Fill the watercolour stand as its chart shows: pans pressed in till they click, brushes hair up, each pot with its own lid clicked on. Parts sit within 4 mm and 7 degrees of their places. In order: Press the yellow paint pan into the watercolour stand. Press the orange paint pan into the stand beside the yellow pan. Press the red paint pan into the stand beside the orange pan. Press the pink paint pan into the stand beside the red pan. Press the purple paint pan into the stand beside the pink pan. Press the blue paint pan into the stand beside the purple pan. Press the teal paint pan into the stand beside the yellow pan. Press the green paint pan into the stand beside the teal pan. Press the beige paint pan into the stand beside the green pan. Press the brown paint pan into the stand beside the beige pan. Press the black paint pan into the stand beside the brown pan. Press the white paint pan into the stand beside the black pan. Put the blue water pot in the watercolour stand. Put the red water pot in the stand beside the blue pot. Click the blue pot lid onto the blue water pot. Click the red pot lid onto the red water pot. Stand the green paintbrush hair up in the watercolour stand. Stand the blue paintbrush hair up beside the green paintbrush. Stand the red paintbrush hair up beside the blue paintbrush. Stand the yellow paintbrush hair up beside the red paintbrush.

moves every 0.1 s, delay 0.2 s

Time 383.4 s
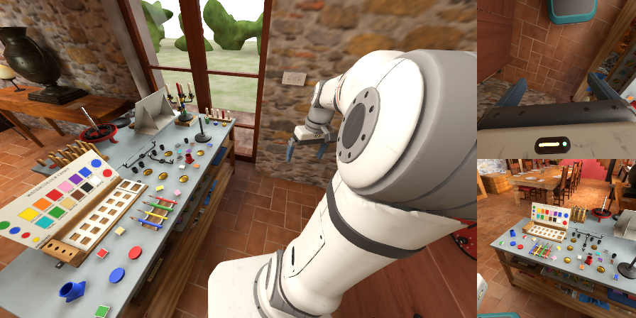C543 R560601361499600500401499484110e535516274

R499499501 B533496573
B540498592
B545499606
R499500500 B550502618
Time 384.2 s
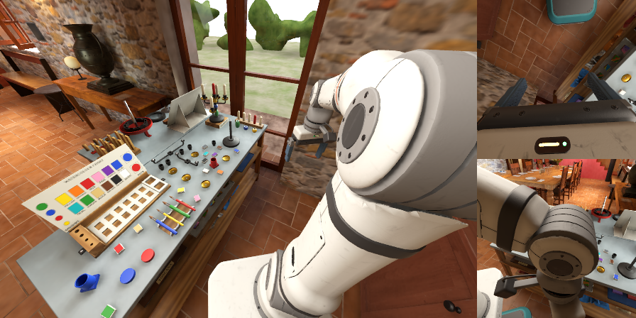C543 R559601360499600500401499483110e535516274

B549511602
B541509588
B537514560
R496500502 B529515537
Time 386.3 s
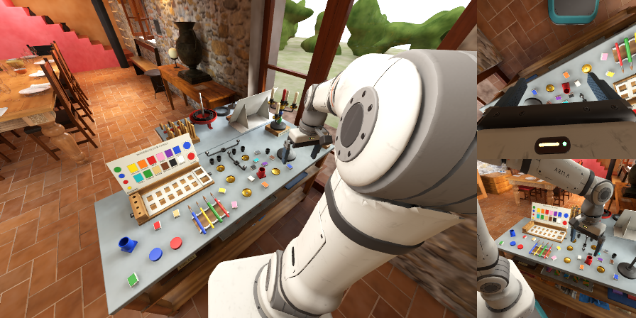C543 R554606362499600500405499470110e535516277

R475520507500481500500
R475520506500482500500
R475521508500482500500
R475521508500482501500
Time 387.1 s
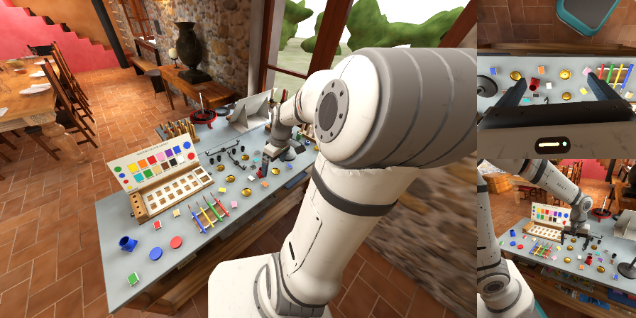C543 R533623368500600499433499426110e533518288

R478523506500482500500
R479525506500482500500
R481527505500482501500
R484526504500482501500
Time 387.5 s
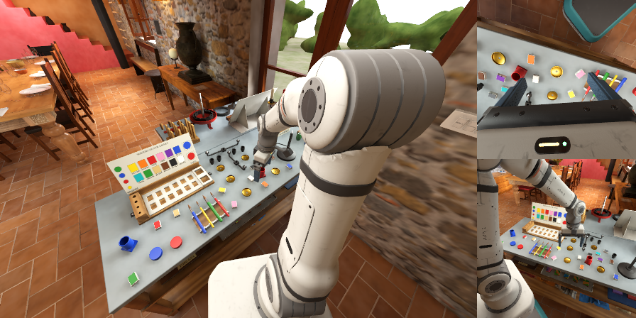C543 R524632370500600500455500411110e531519296

R490521503500486500500
R495515502500491500500
R499507500
hold
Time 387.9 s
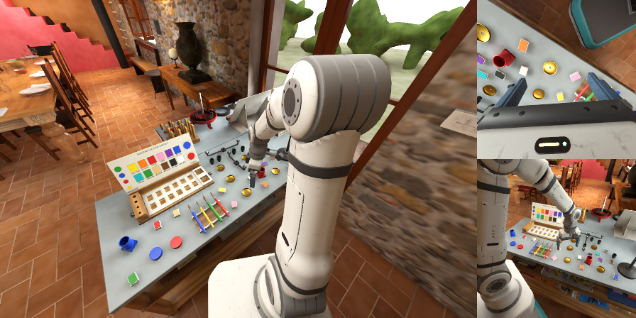C543 R518642372500600500476500403110e529522303

hold
R500500500500500500500
hold
R495503502500499500460
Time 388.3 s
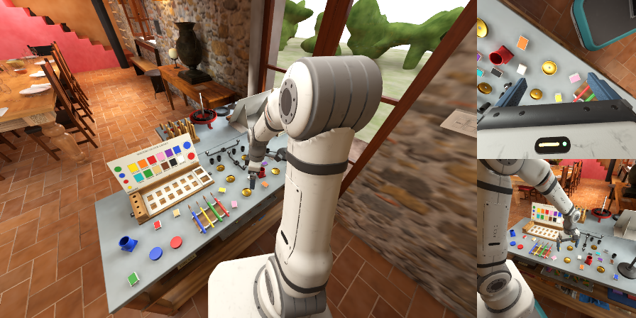C543 R518643372500600500478500403110e529522304

R485509505500500500460
R474517508500500500460
R464523511500500500460
R459525512501500500460
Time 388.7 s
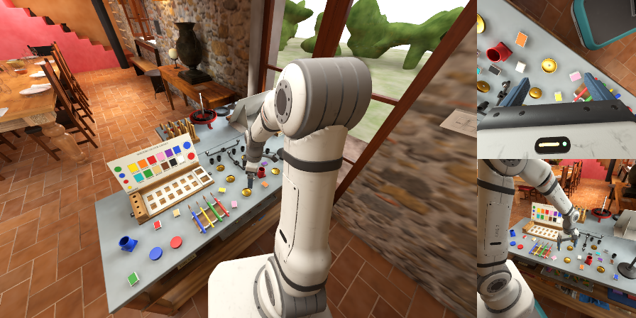C543 R513647373500600500478500402089e526524308

R458526512501500500464
R458526513
R458526513500499501500
R458527513
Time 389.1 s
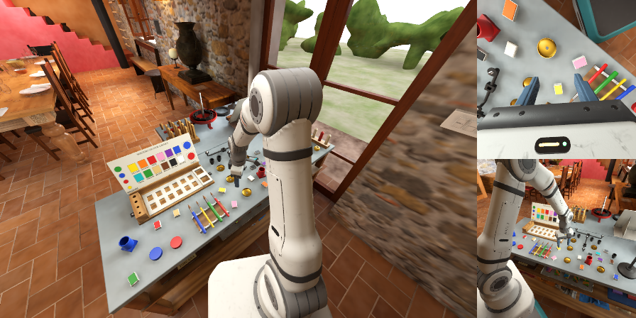C543 R496658378501600500478500402053e517530319

R460529512
R468527510
R479522506
R490514503
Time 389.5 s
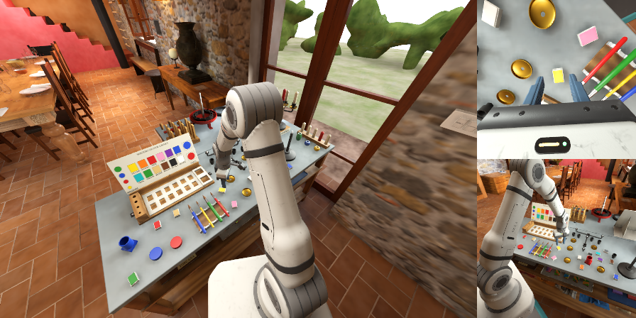C543 R480669383500600500479500402044e506539328

hold
R500501500
hold
hold
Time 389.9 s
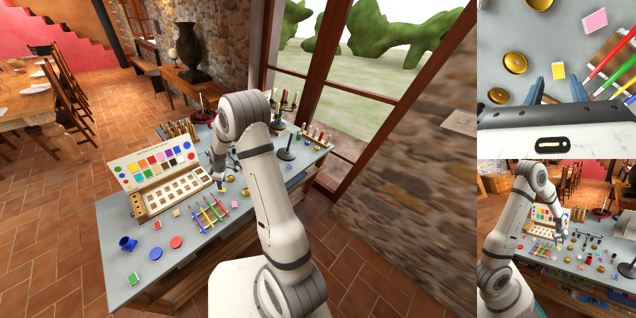C543 R477673384500600500479500402044e504542331

R500506499500499500500
R500513498500498500500
R500520498500497500500
R499522498500496500500
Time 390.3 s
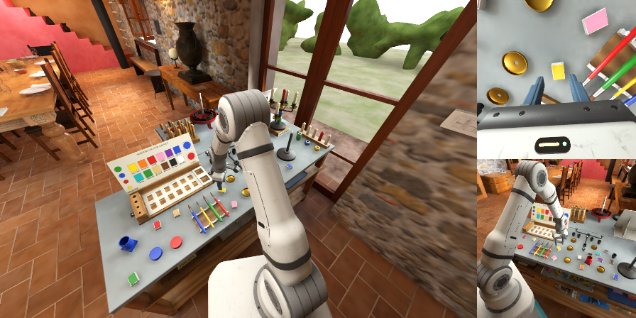C543 R477675383500600500480500402044e503543332

R499519498
R500513498
R500506499
hold
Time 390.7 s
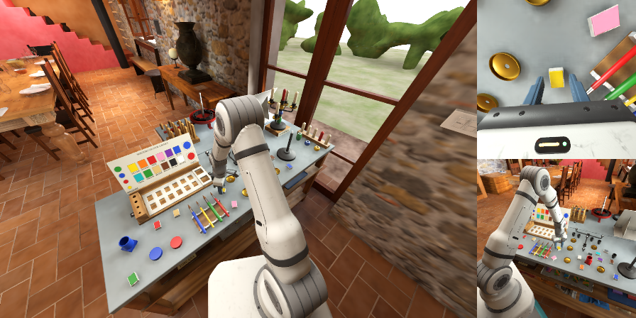C543 R477683382500600500483500401044e501547336

hold
R500499500500500500460
R500500500500500500460
R500500500500500500460
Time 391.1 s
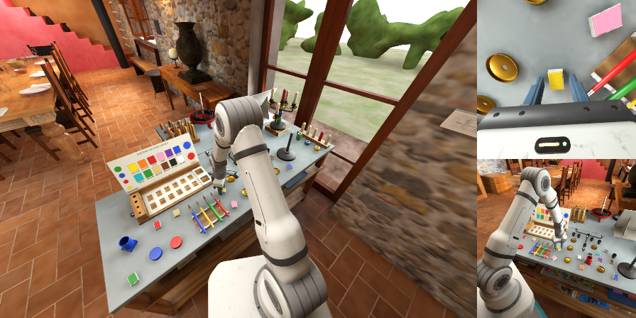C543 R477684382500600500483500401042e501548336

R500500500500500500467
hold
hold
hold
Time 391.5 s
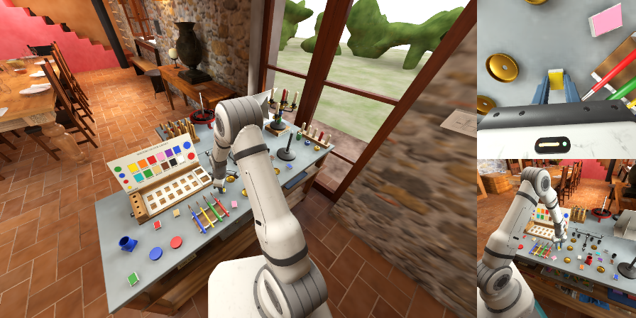C543 R477684382500600500483500401025e501548336

hold
R498486499500502500500
R493473499500504500500
R480463497500508500500
R466464495500510500500
R454472493500511500500
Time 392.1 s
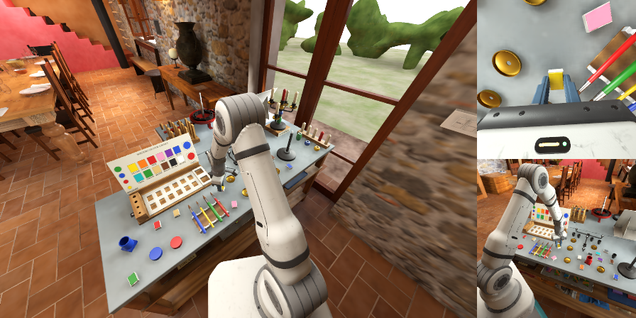C543 R473675382500600500478500403025e501543331

R448482492500511500500
R444491492500512501500
R443496491500512501500
R444500491500512501500
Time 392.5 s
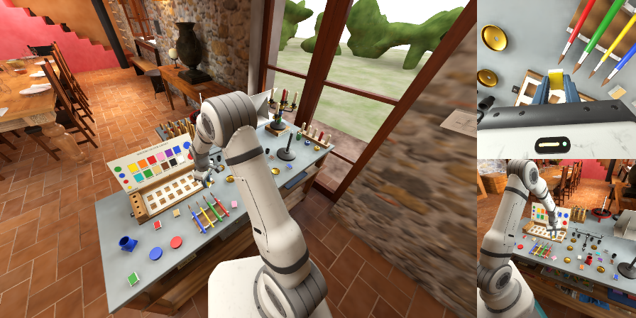C543 R453666379500600500462500407025e493542325

R444502492500511500500
R444503492500511500500
R443503491500511501500
R443503491500512501500
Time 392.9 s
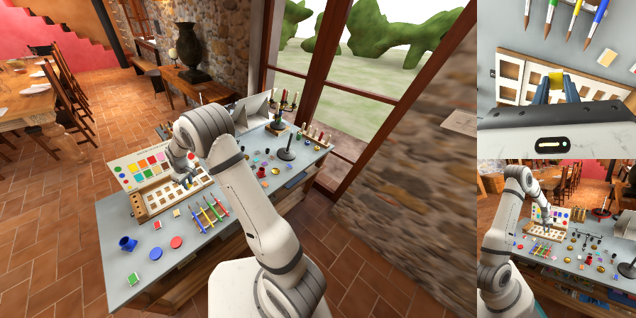C543 R430667375501600500448500415025e481549323

R444504492500512501500
R444504492501512501500
R444504491501511501500
R444505491500511501500
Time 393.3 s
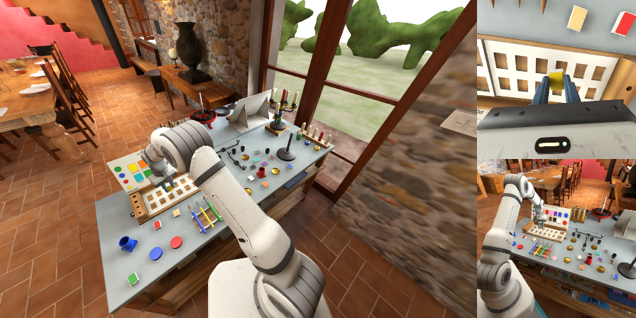C543 R410668371500600500435500424025e472557323

R447507492500511501500
R461510495500509501500
R476511497500506500500
R490507499
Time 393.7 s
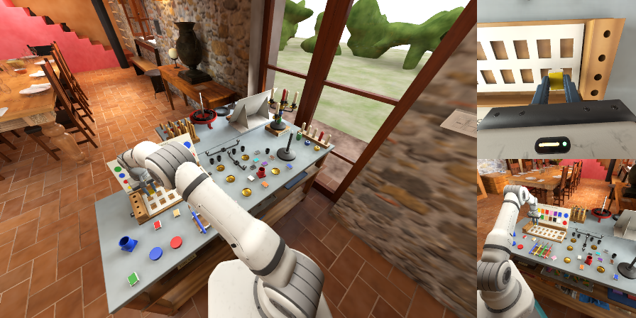C543 R386671367500600500423500436025e458574321

hold
hold
R501500500
hold
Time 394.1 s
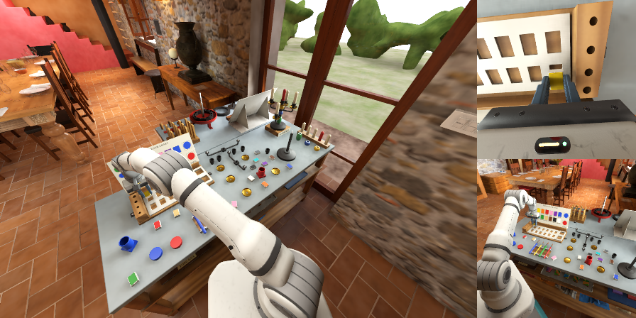C543 R383673367500600500422500437025e456578321

hold
R501506500
R500512499500500501500
R500514499
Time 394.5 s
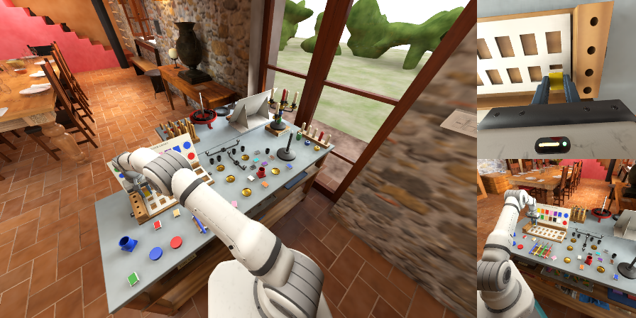C543 R383674367500600500422500437025e456578321

R500512500
R501512500
R500512500
R500513500
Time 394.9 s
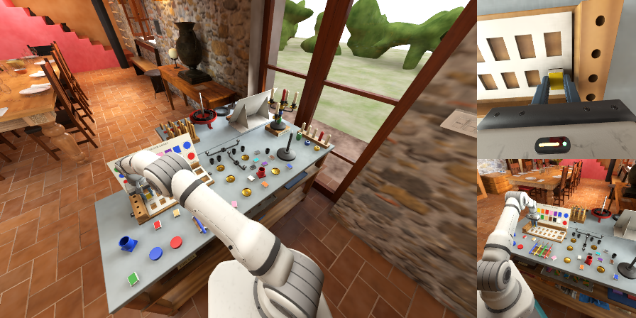C543 R384679367499600500422499437025e455580322

R500515500
R500516500
R500515500
R501509499
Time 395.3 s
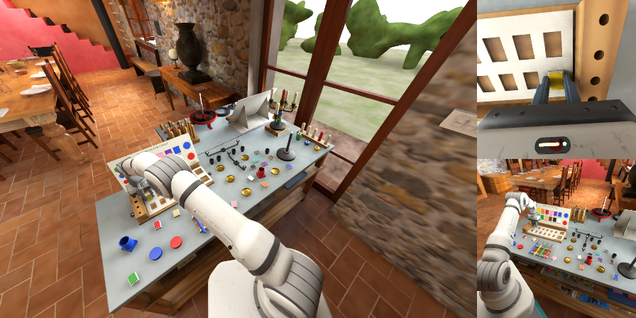C543 R383681367499600501422499437025e454582322

R501503499
R501500499
R501498500
R501497500
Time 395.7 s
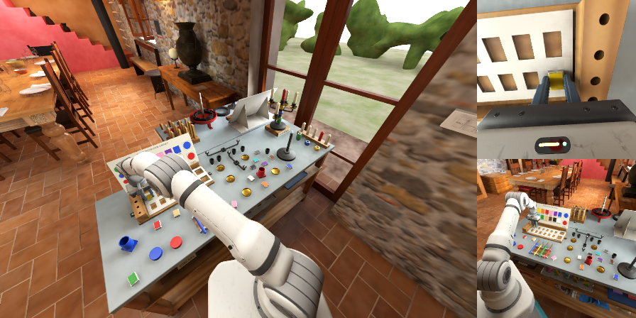C543 R383680367499600501422499437025e455581322

hold
hold
R501497500500500499510
R501497500500500499508
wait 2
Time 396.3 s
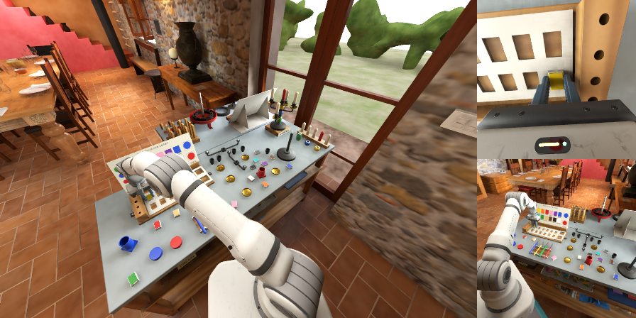C543 R384680367499600501422500437031e455580322

hold
hold
hold
hold
hold
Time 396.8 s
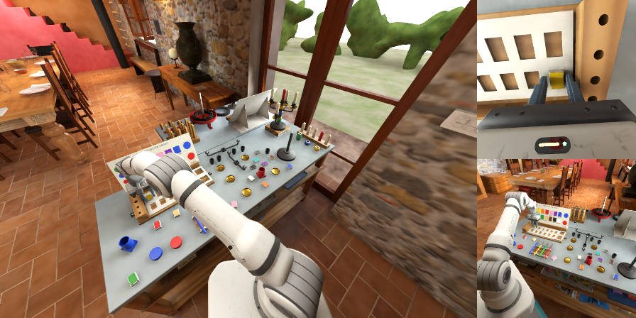C543 R384680367500600500422500437033e455581322

R500486499
R503472500
R517464502
R534468505500500500511
R547479508
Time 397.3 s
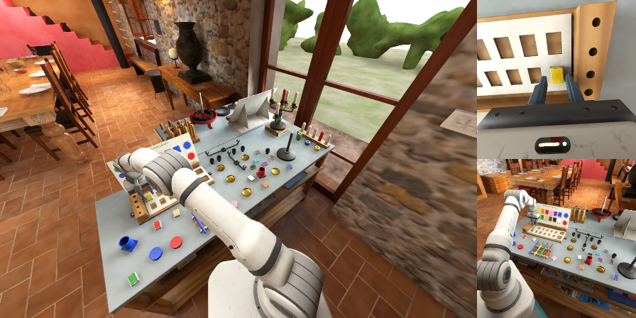C543 R386671367500600501422500437033e458574321

R555491508
R558499509500499500500
R558500509
R558501509499499499500
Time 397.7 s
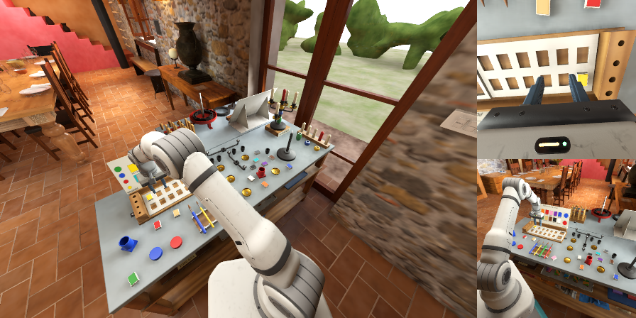C543 R407666371499600501422500437044e470558321

R558502508
R558502509500499499500
R558502508
R558502509
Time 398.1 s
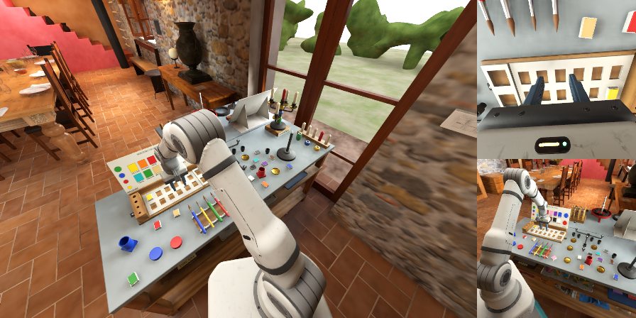C543 R431666375499600500423500436044e482548323

R558502509
R558501509500499500500
R558501508
R557502509500499499500
